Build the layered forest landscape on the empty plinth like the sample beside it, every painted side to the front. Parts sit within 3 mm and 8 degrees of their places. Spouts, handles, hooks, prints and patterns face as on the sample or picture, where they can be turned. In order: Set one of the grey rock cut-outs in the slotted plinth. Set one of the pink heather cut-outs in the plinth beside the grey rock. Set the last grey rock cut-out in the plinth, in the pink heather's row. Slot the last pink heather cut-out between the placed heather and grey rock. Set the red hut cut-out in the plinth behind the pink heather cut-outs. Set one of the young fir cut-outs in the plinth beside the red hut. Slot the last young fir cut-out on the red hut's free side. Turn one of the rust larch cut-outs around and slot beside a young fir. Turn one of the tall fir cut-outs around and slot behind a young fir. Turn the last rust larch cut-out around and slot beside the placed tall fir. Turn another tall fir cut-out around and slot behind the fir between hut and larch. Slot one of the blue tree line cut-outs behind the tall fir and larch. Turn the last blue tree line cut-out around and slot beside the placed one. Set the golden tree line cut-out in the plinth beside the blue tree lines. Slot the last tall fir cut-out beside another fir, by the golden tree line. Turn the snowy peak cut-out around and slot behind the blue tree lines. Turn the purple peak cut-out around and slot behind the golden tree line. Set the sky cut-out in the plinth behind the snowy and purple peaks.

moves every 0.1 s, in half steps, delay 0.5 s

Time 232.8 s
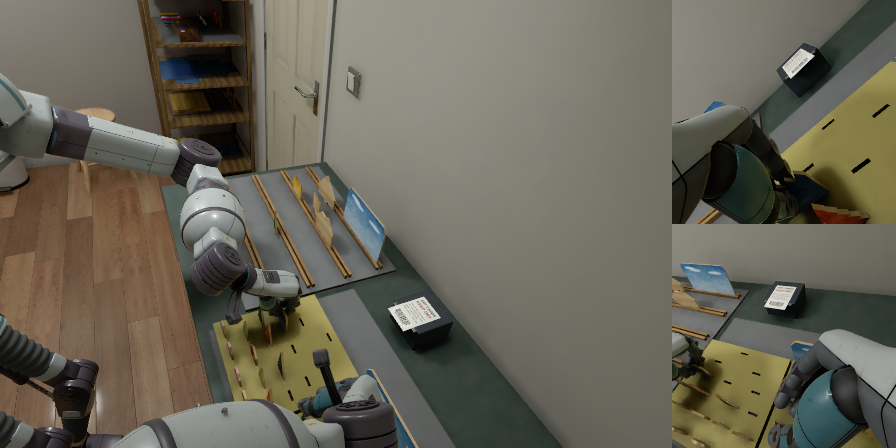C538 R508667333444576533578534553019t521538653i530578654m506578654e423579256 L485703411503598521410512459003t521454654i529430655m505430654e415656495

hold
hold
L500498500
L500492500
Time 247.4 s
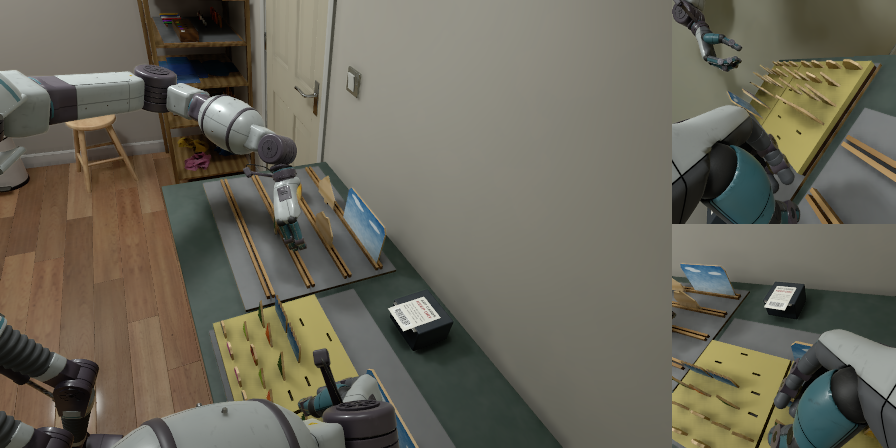C538 R508667333444576533578534553019t521538653i530578654m506578654e423579256 L489689464532595498480509597020t521462653i530422655m506422654e373623546

L493502645497424503500
L495502646497422503500
L496500648498422501500
L495502646498424501500e489492504
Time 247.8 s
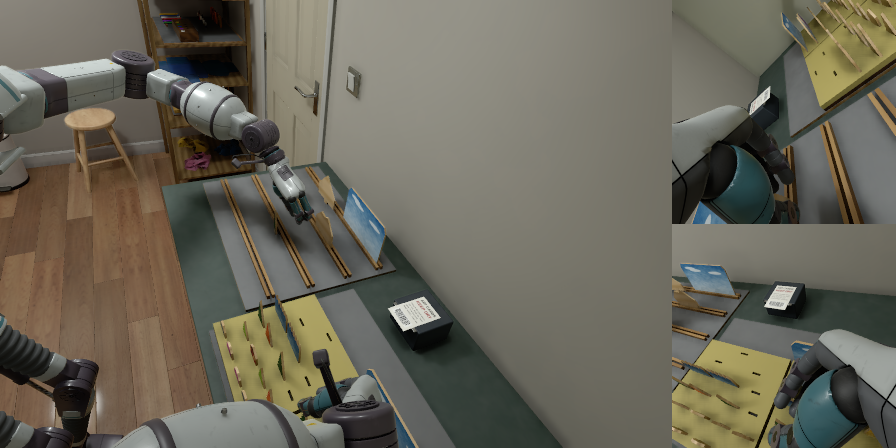C538 R508667333444576533578534553019t521538653i530578654m506578654e423579256 L487689493525596511432509573020t521462653i530422655m506422654e357617553

L495502640498428501500
L497502625498434501500
L497506597498448501500
L499516565500464500500
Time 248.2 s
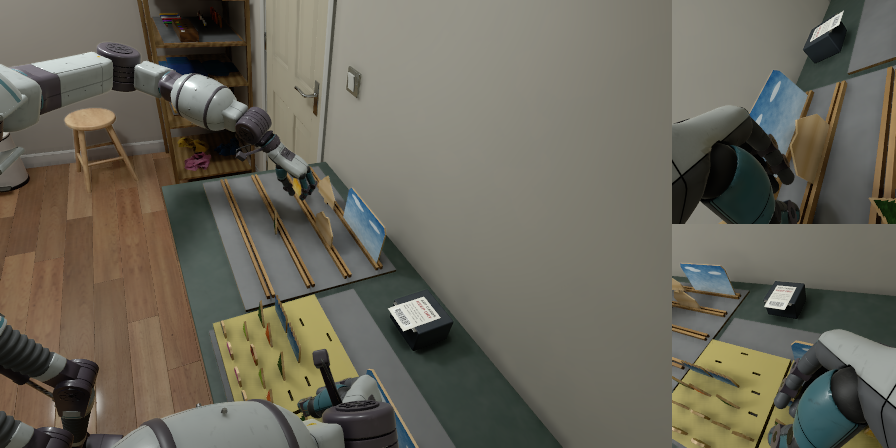C538 R508667333444576533578534553019t521538653i530578654m506578654e423579256 L485689523515597518405509528020t521462653i530422655m506422654e347614556

L500522534502480499500
L502520512
L501512504
L500504500
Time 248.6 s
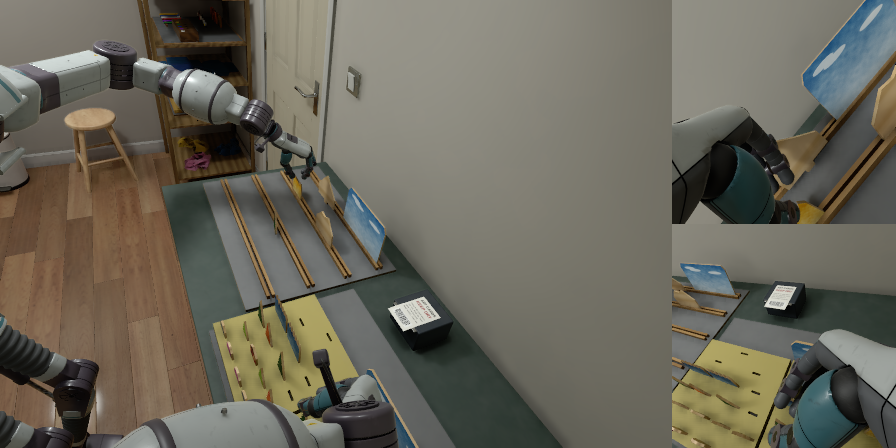C538 R508667333444576533578534553019t521538653i530578654m506578654e423579255 L484689551504598519403509479020t521462653i530422655m506422654e345613556

hold
hold
hold
L503518497500496500500
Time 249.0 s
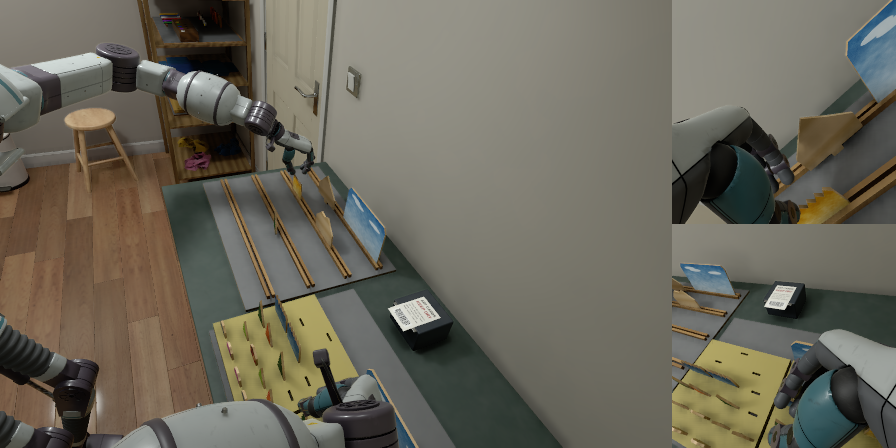C538 R508667333444576533578534553019t521538653i530578654m506578654e423579255 L483693560502598519408509462020t521462653i530422655m506422654e346615556

L503536495500492500500
L503552495
L501552497
L500542500
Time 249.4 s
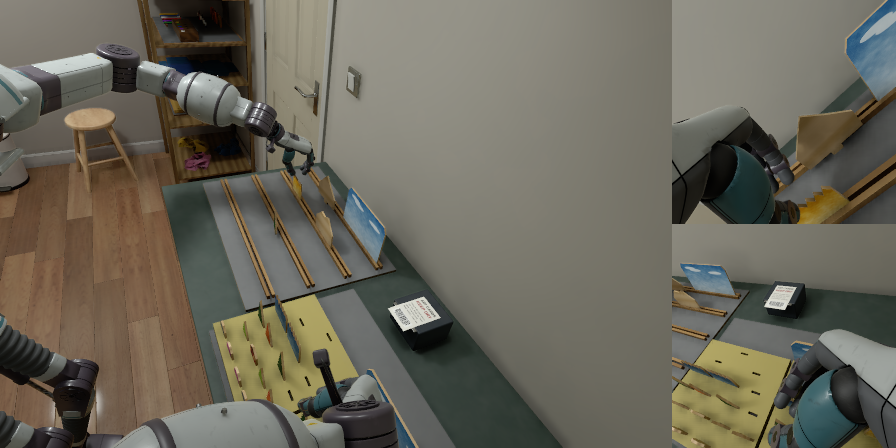C538 R508667333444576533578534553019t521538653i530578654m506578654e423579255 L483693560501598520408509462020t521462653i530422655m506422654e347615556

L498528501
L500512500
hold
hold
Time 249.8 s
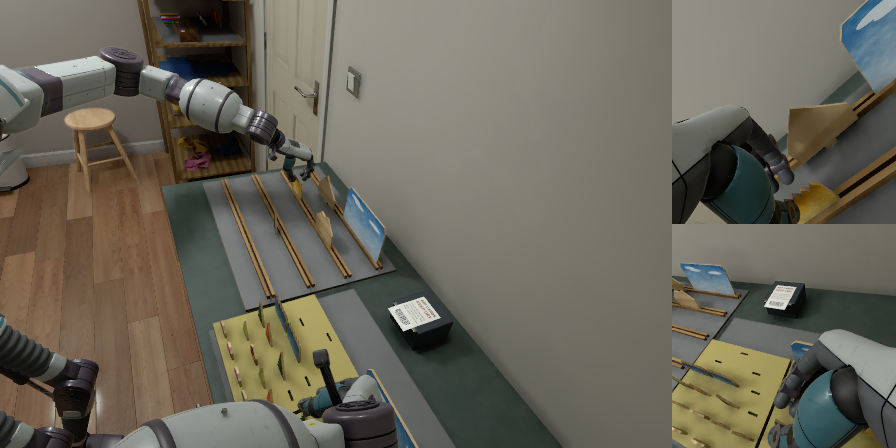C538 R508667333444576533578534553019t521538653i530578654m506578654e423579255 L484700559501598520409509459020t521462653i530422655m506422654e349617555

hold
Lt500496500i500503500m500503500
Lt500494500i500505500m500504500
Lm500504500
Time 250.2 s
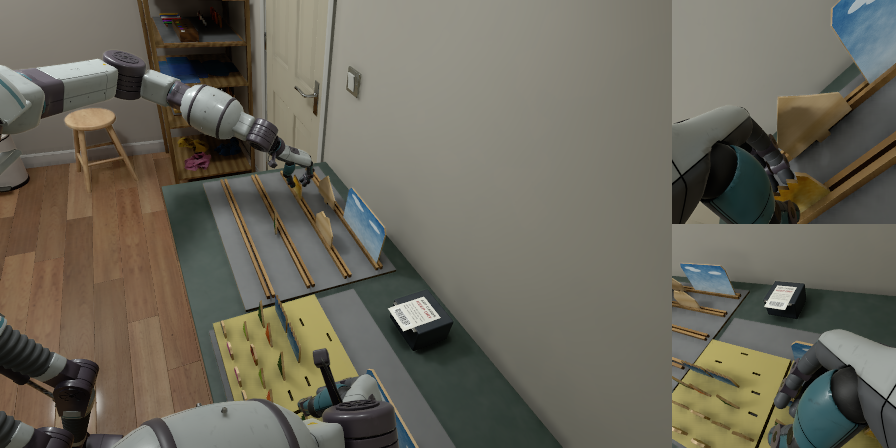C538 R508667333444576533578534553019t521538653i530578654m506578654e423579255 L484705559501598520409509459020t521462653i530422655m506422654e350620555

Lt500495500i500505500m500504500
Lt500496500i500505500m500504500
Lt500496500i500505500m500504500
Lt500496500i500506500m500504500
Lt500501500i500501500m500505500
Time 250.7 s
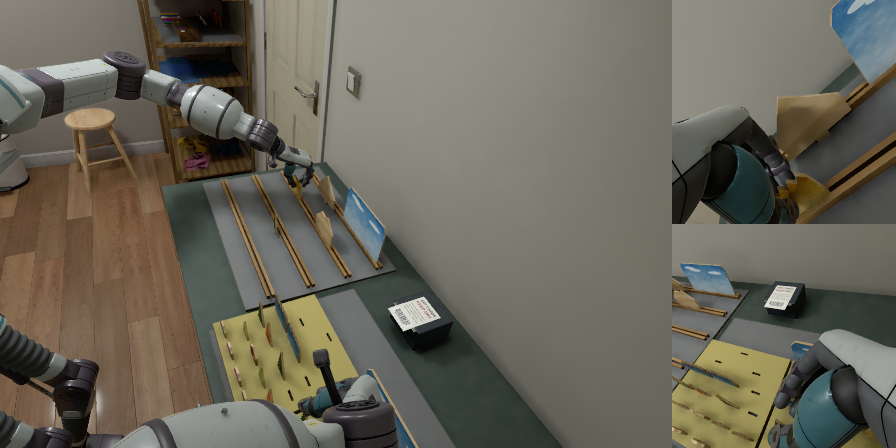C538 R508667333444576533578534553019t521538653i530578654m506578654e423579255 L484705559501598520409509459012t521458653i530425655m506425654e350620555

Lt500498499i500502499m499500500
L500502500t501491497i499505498m500500499
Lt502485495i499509497m500502498
Lt502482494i499511496m501505498
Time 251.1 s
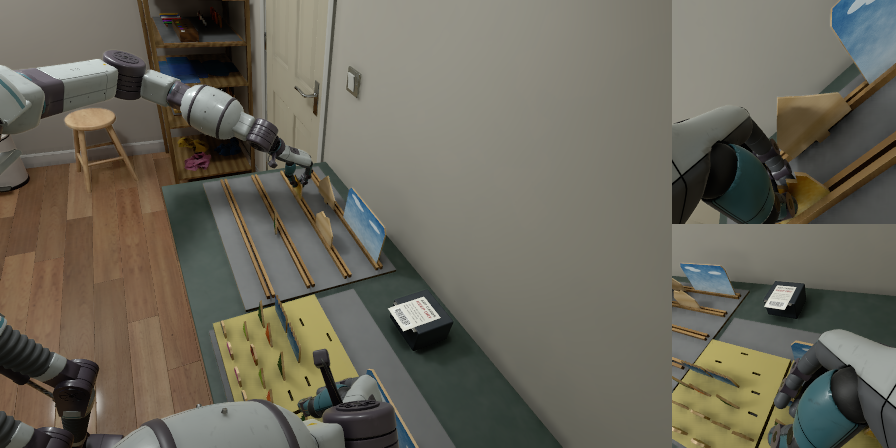C538 R508667333444576533578534553019t521538653i530578654m506578654e423579255 L484705559501598520409509459003t521454653i530431655m506429654e350620555

L500496500t502484495
L500490500
L501470497
L500444494
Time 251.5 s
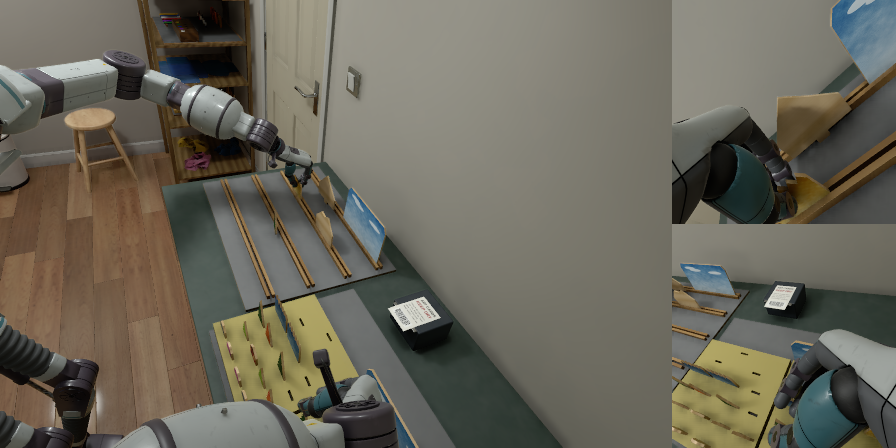C538 R508667333444576533578534553019t521538653i530578654m506578654e423579255 L484705559501598520409509459002t521453653i530432655m506430654e350620555

L503420476e493472504
L504408453
L508408420
L512420391
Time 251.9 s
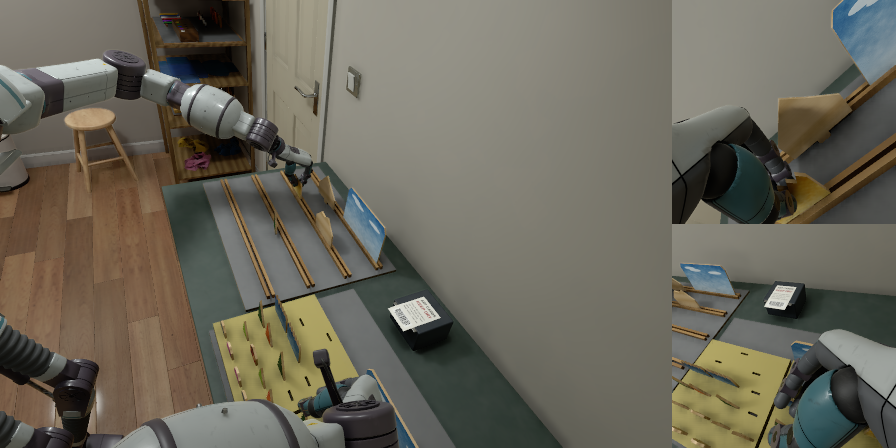C538 R508667333444576533577534553019t521538653i530578654m506578654e423579255 L484704559501598520409509459000t521452653i530432655m506431654e350619555

L515442367
L519468358501498502500e562510483
L517488354e573514477
L518496356e578516474
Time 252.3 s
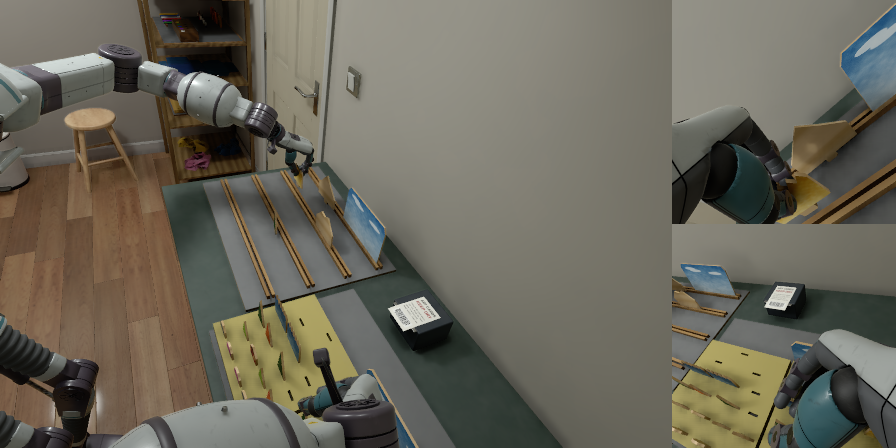C538 R508666333444576533578534553019t521538653i530578654m506578654e423578256 L484688553501598520409510459000t521452653i530432655m506431654e348615555

L516500357e580520469
L515502355e585524463
L515500355e589524456
L515502355e595524447
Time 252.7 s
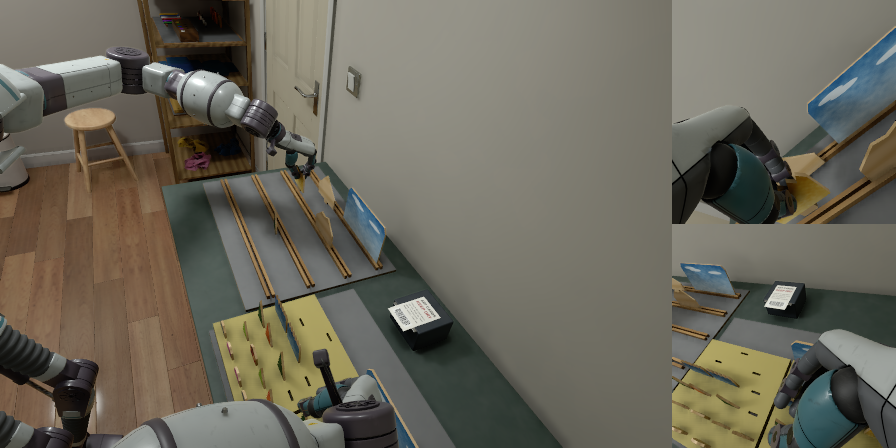C538 R508667333444576533577535553019t521538653i530578654m506578654e423579256 L487678527501598520409509459000t521452653i530432655m506431654e355615554

L518500356e595522443
L515502355e597524434
L516500357e597522428
L516498357e596522420
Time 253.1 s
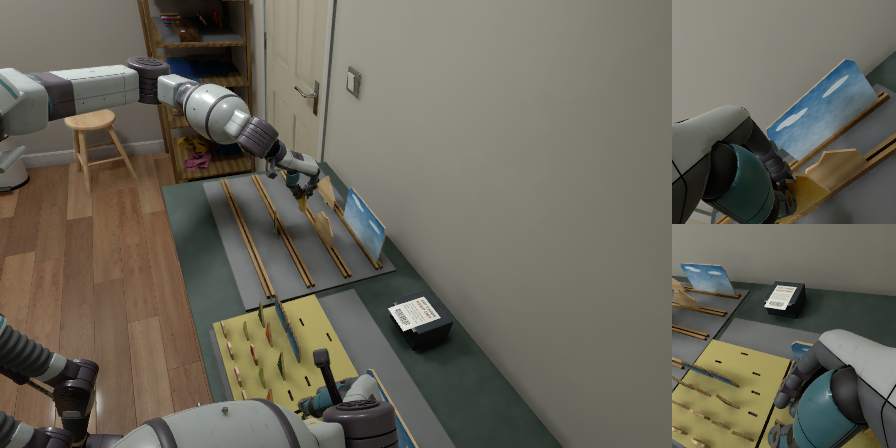C538 R508667333444576533577534553019t521538653i530578654m506578654e423579256 L490677497501598520409509458000t521452653i530432655m506431654e371619548

L516502357e594522412
L516500357e592518404
L516500357500498500500e587516397
L516502357e584516392
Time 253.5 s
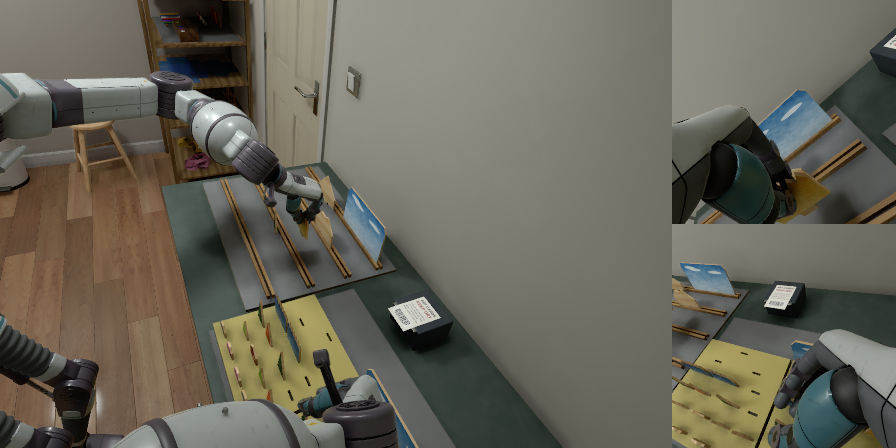C538 R508667333444576533577535553019t521538653i530578654m506578654e423579256 L493678468500598520409509458000t521452653i530432655m506431654e390624536

L516500357e577514386
L513500355e570512382
L515498355e562508378
L516498357e557506373
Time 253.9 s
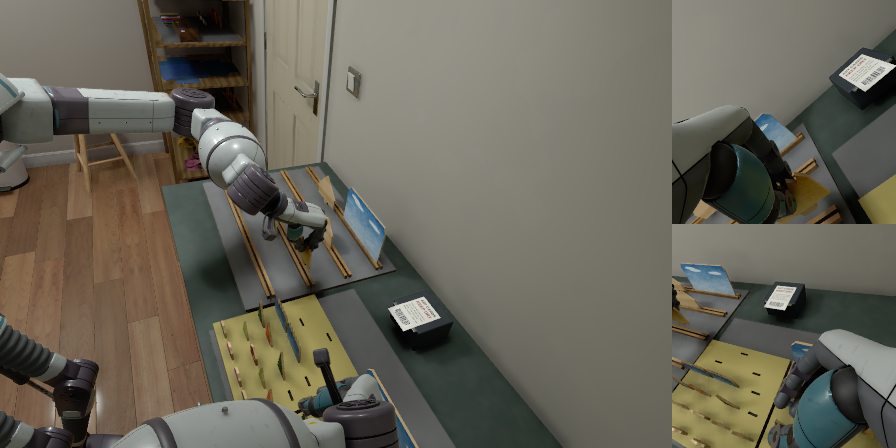C538 R508667333444576533577534553019t521538653i530578654m506578654e423578256 L497678439500598520410509458000t521452653i530432655m506431654e409628519

L515506359e549508374
L514512364e540508374
L513530381e527516387
L510554405e513526408
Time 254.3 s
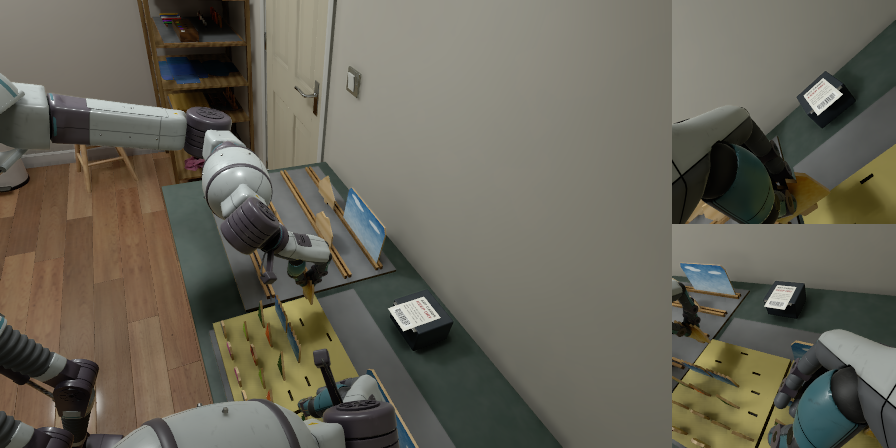C538 R508667333444576533577535553019t521538653i530578654m506578654e423579256 L499678414500598520410509457000t521452653i530432655m506431654e425631496

L506576437e502536439
L503580468e494538466
L501568491e492534488
L503542501e493520498
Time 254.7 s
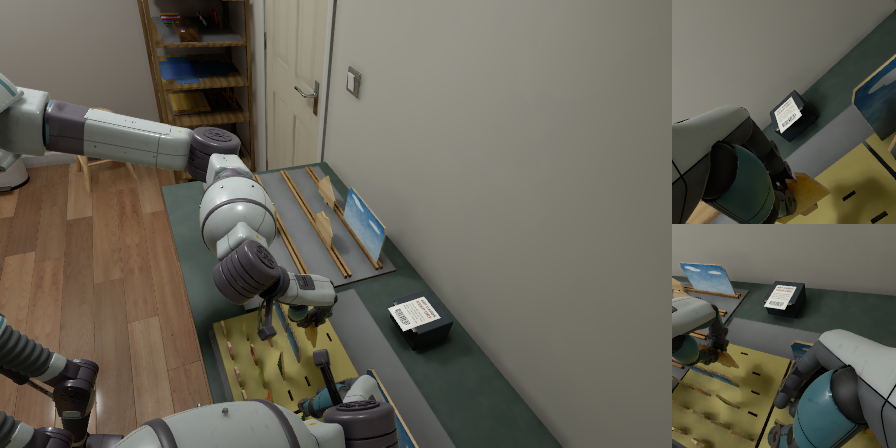C538 R508667333444576533577535553019t521538653i530578654m506578654e423579256 L503679382500598520410509457000t521452653i530432655m506431654e436633470

L501520502
hold
L498504501
Lt501485495m500505497
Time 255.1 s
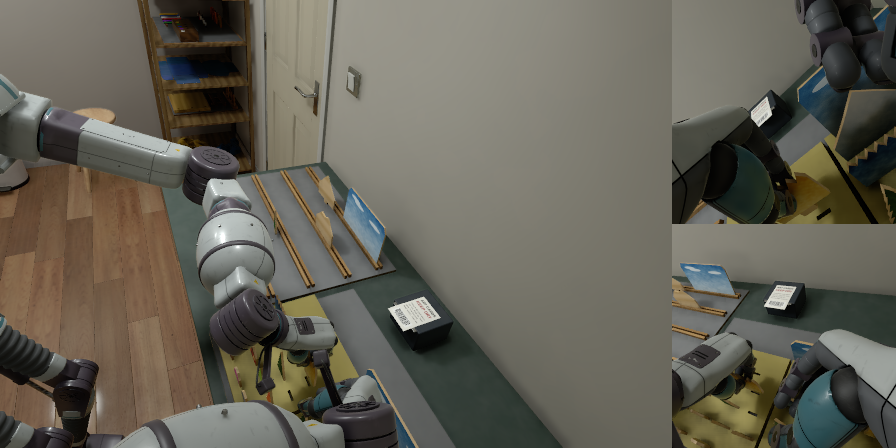C538 R508667333444576533577534553019t521538653i530578654m506578654e423579256 L504694370500598521410509458000t521452653i530432655m506431654e437639455

L501500502
hold
hold
L501504502499498498500
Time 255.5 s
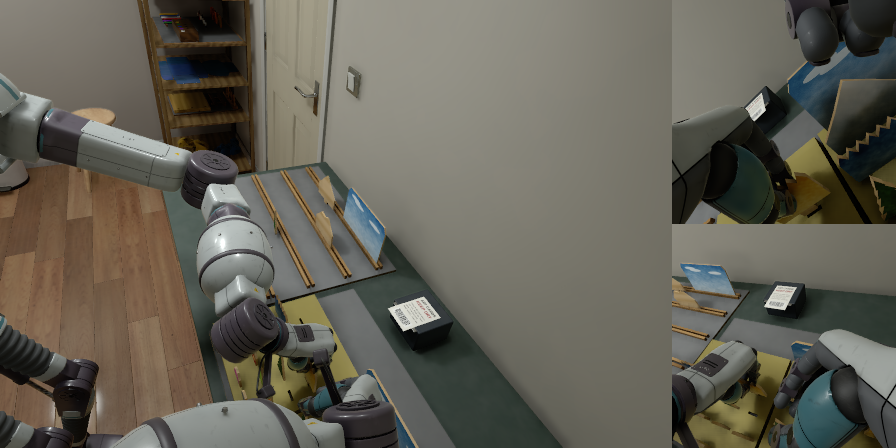C538 R508667333444576533578534553019t521538653i530578654m506578654e423578256 L504697370500598520410509458000t521452653i530432655m506431654e436641455

L501508502499496496500
L499510503
L500510500
L500512500
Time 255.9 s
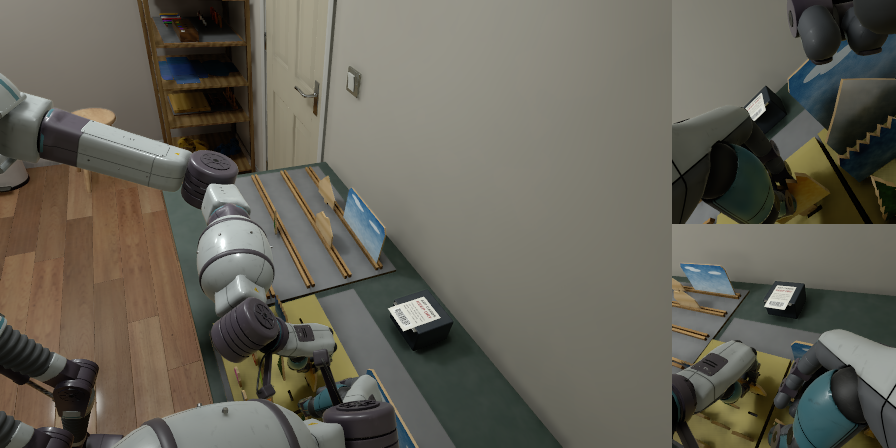C538 R508667333444576533578534553019t521538653i530578654m506578654e423579256 L504697370500598520410509458000t521452653i530432655m506431654e436641455

L500514500
L500516500
L500518500
hold
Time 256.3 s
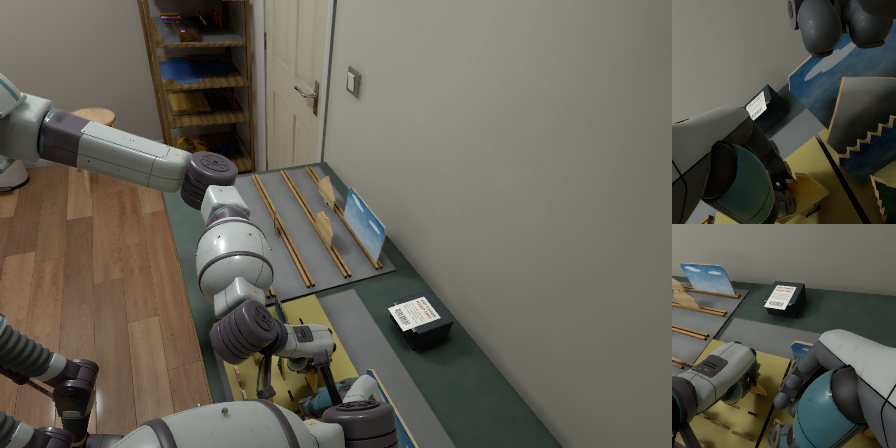C538 R508667333444576533578534553019t521538653i530578654m506578654e423579256 L504699370502598520411510456000t521452653i530432655m506431654e436642455

hold
hold
Lt501489496i500508497m500504498
Lt500496499i500503499m500501499
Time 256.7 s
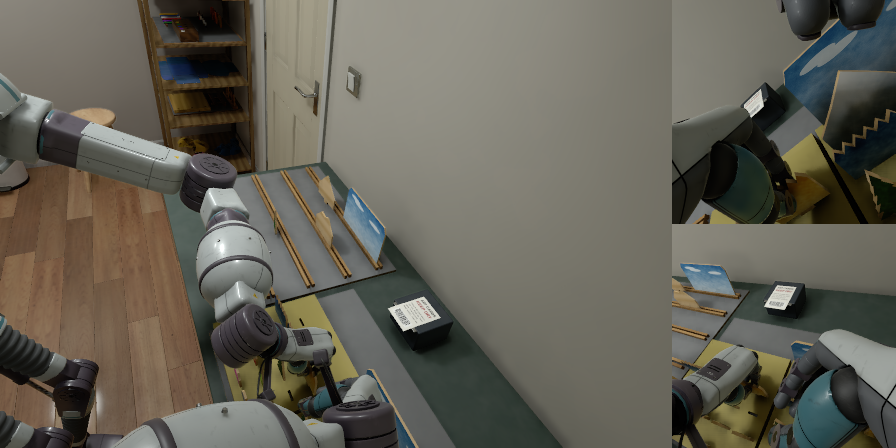C538 R508667333444576533578534553019t521538653i530578654m506578654e423579256 L504702370502598520411510456000t521452653i530432655m506431654e435644455

Lt500501500i500499500m500499500
hold
Lt500501500i500499500m500499500
Li500499500m500499500
Lt500503500i500497500m500497500
Lt500507500i500493500m500494500
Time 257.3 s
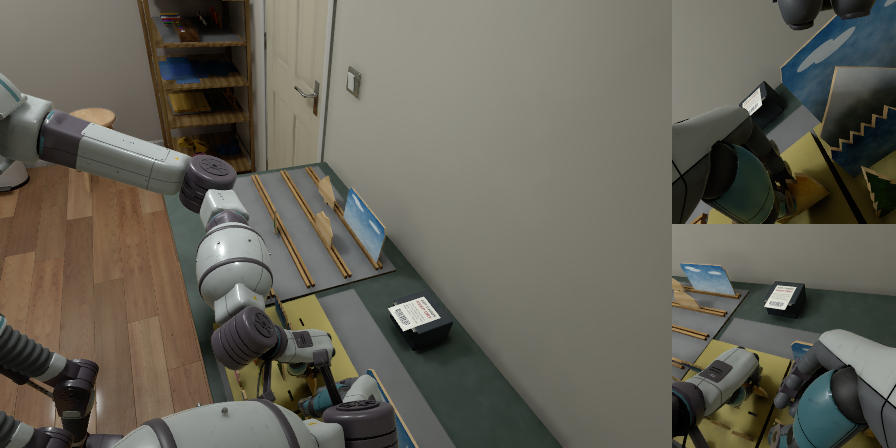C538 R508667333444576533578534553019t521538653i530578654m506578654e423579256 L504703370502598520411510456001t521453653i530432655m506430654e435645455

Lt501508500i500492500m500493500
hold
Lm500499501
hold
L500498500
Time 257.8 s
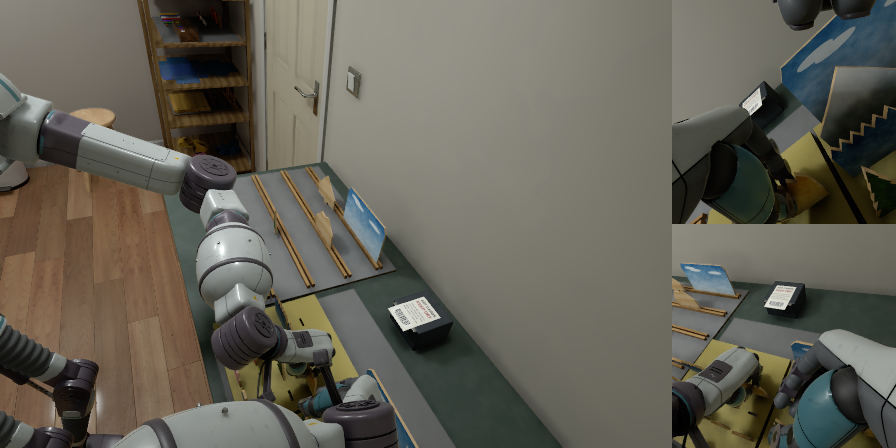C538 R508667333444576533578534553019t521538653i530578654m506578654e423579256 L504703370502598520411510456007t521456653i530429655m506427654e435645455

L500482500
L500460500
L501430502e513464508
L500412500m500499500e515454508
